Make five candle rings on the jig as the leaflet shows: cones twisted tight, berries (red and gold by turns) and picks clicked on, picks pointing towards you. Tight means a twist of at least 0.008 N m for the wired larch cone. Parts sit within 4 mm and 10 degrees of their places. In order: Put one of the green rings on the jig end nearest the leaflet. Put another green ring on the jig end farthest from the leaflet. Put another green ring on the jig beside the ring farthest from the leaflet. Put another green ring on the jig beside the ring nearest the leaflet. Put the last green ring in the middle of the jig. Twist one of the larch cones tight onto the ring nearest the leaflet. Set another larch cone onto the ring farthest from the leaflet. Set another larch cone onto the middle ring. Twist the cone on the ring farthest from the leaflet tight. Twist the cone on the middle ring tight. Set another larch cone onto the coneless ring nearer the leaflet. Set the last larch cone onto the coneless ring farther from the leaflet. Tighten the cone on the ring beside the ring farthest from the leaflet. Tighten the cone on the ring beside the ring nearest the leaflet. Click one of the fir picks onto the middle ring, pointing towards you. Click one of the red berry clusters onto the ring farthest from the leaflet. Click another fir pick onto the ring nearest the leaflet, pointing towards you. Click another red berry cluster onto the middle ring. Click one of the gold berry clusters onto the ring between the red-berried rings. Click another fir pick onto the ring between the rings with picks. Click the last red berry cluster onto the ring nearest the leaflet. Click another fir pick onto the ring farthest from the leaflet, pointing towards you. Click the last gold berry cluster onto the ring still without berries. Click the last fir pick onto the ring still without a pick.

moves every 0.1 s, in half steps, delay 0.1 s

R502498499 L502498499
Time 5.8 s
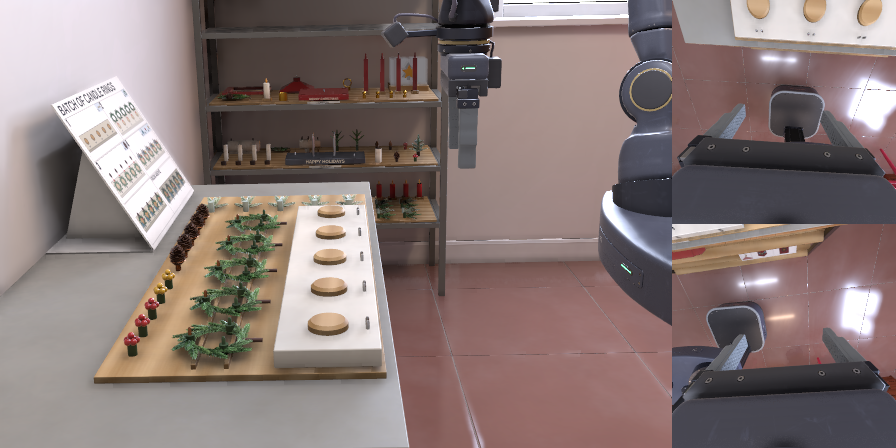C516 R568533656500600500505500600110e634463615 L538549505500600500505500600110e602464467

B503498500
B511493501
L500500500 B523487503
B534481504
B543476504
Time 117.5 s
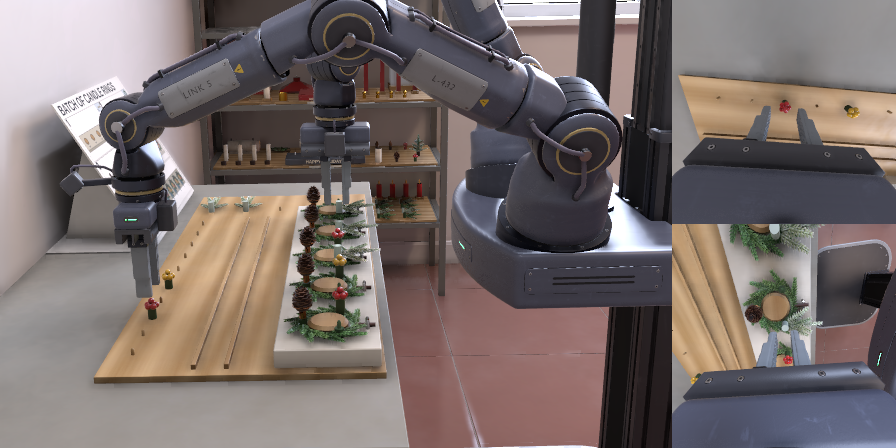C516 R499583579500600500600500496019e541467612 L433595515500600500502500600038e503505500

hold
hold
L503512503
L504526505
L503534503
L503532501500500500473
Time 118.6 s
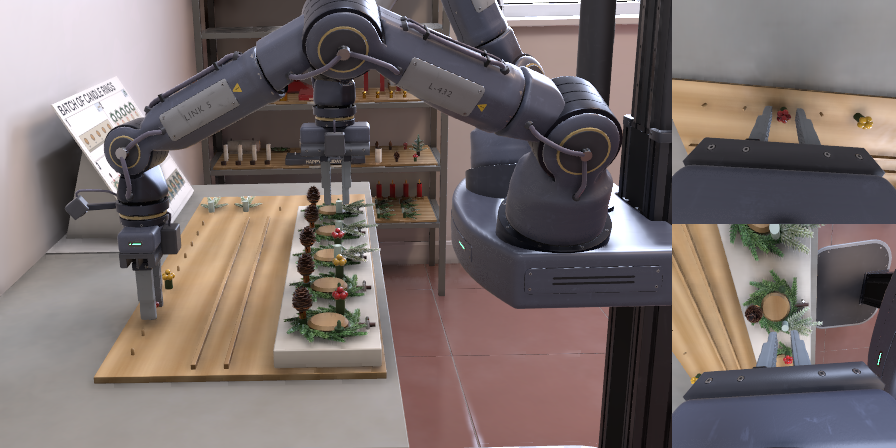C516 R499583579500600500600500496019e541467612 L433604516500600500502500600026e501508501

hold
hold
hold
R503496512500496500500 L503482501
R506494523500490500500 L504466505
R510490542500482500500 L514456522
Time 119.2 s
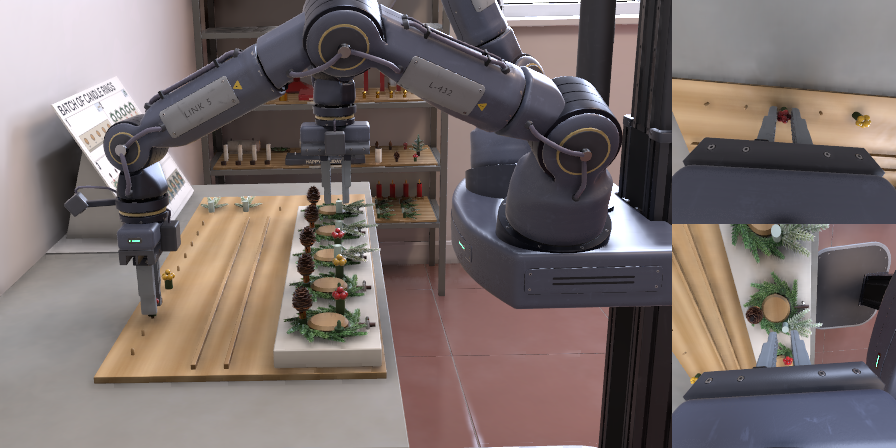C516 R499583580500600500600500498019e541467613 L433601516500600500502500600020e502508501

R512486556500474500500 L528458542
R517482571500464500500 L545462570
R519480584500458500500 L560468591
R521478594500456500500 L567470603
R524478599500454500500 L570472609e523460540
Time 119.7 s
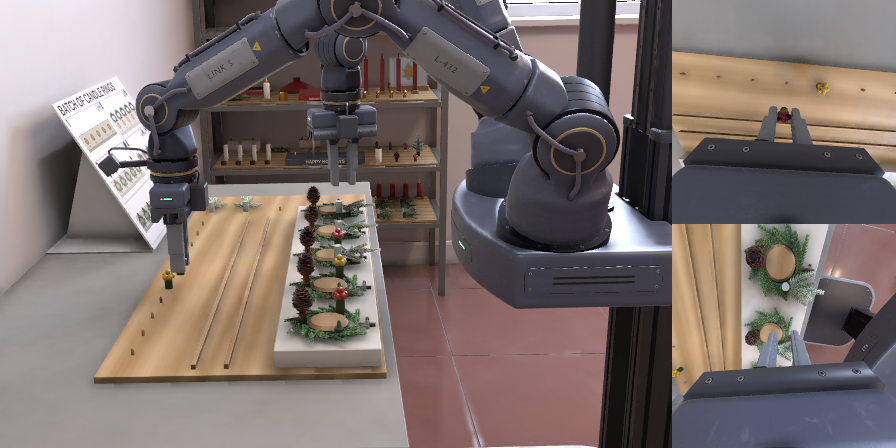C516 R503579598500600500596500528019e547464626 L443592532499600500502500600020e507497506

R524478599500452500500 L571472611e522466543
R521478598500452500500 L571472611e522470547
R520476596500452500500 L571472606
R523476597503450501500 L572470608
R525478597503452501500 L571472606
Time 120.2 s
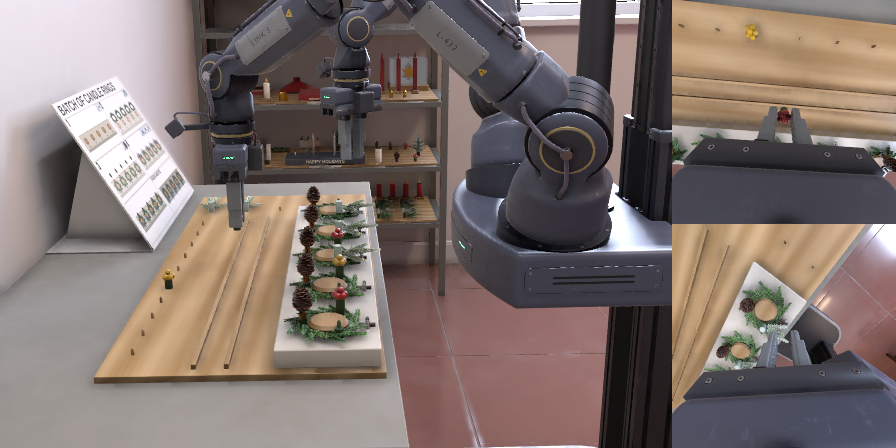C516 R508573625500600499575500566019e563463642 L462585562500600500502500600020e513487518

R522478596502452499500 L569472607
R520476596502452499500 L569472607
R521476598500452500500 L571472611
R522476596500452500500 L572476608
R521478589502454499500 L572482608
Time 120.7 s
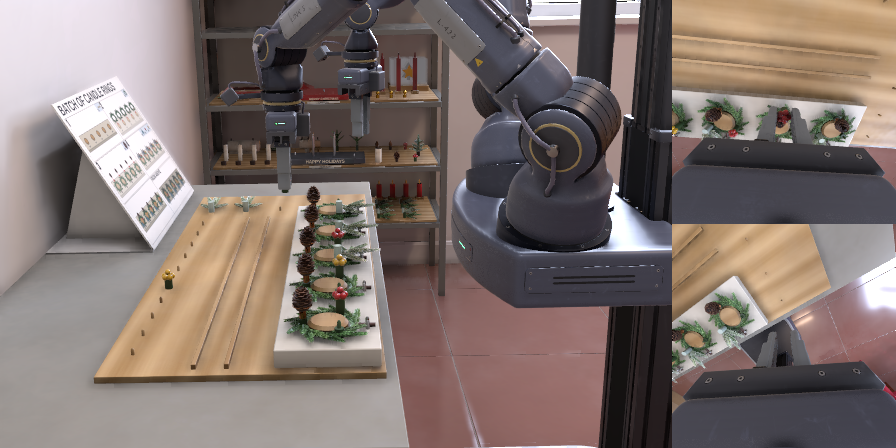C516 R513567651500600499540501592019e577463647 L480577591500600500502500600020e520482534

R519480579502458499500 L570490609
R516482569502464499500 L569498607e517518571
R512486556500472500500 L565516598e515526570
R509488544501476502500 L556532584e514532568
R507492530503484501500 L540548559e507534554
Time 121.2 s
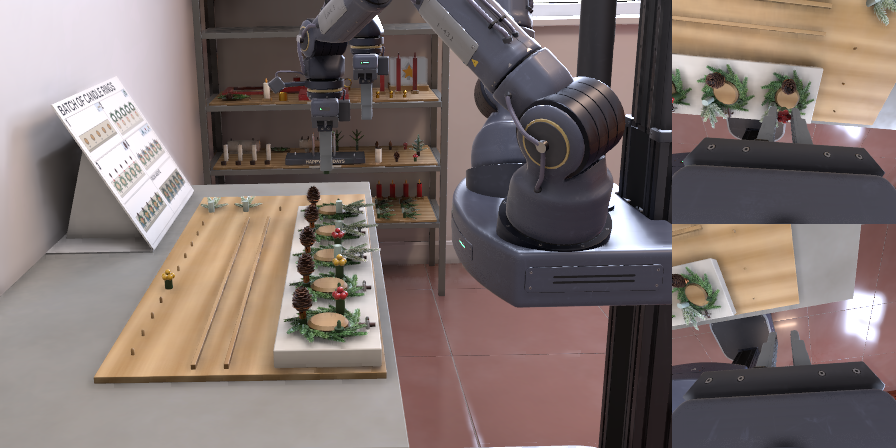C516 R517563670500600499509501600019e580463647 L497578620500600499502501600020e525485553

R507494519502490499500 L526554537e499532540
R503496507 L513546514e496524524
R503498501500498500500 L503530503e494516511
L501514497
hold
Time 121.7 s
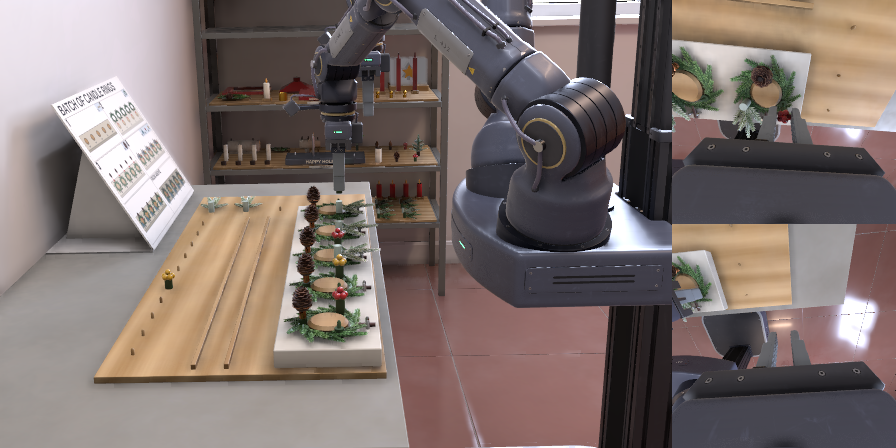C516 R518562674500600500502500600019e580463647 L501589627500600500502500600020e526492562

hold
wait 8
R502496495 L503500497
hold
L501498497
hold
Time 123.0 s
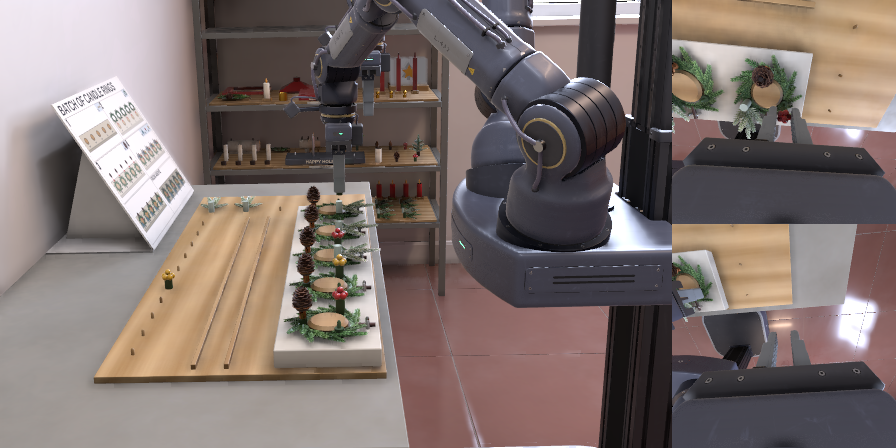C516 R518562674500600500502500600019e580463647 L501590626500600500502500600020e525493562

hold
L499504498
L499510498
L499512498
L501514497
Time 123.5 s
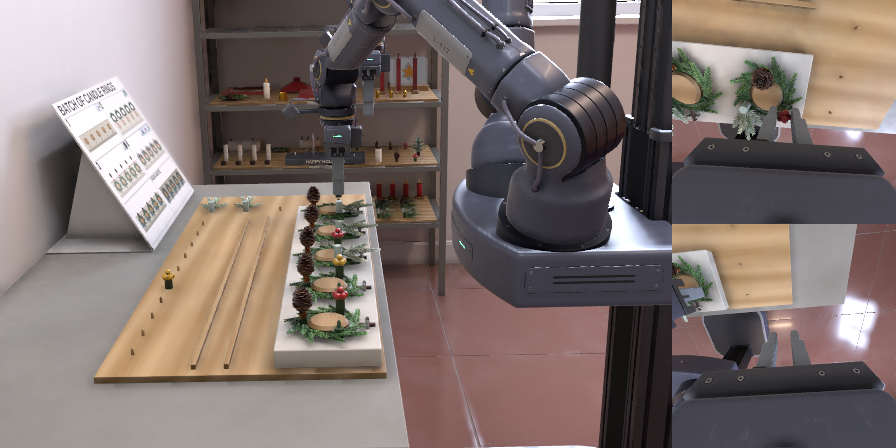C516 R518562674500600500502500600019e580463647 L501591626500600500502500600020e525493563

L501518497
L502520499
L502520499
L501526497
L501526497
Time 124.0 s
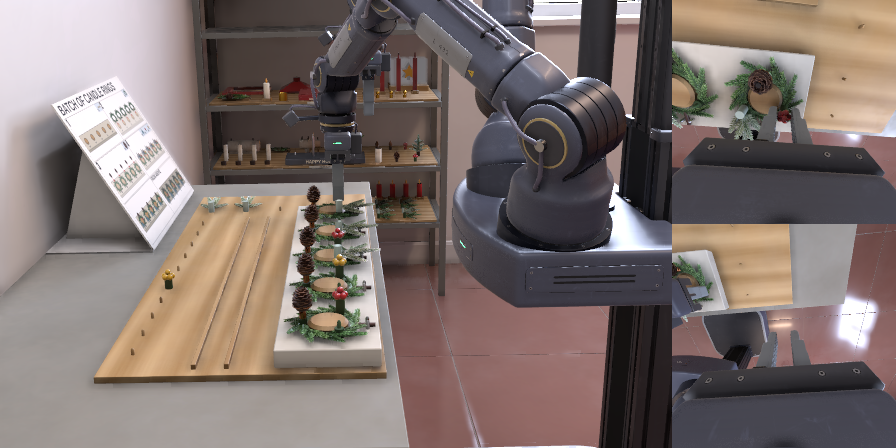C516 R518562674500600500502500600019e580463647 L501594627500600500502500600020e524495564

L501522497
L500510496
L500500496
L502494495
L502490495
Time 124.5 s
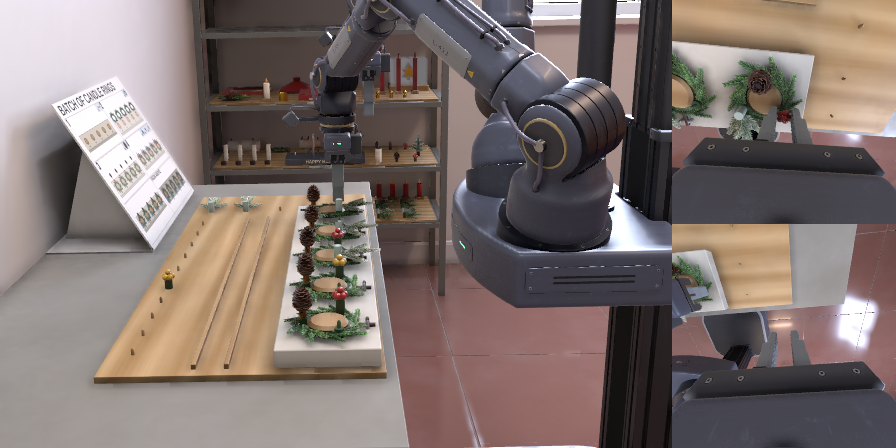C516 R518562674500600500502500600019e580463647 L501594627500600500502500600020e524495564

hold
L501494497
hold
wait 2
L501500497
L501504497500500500515
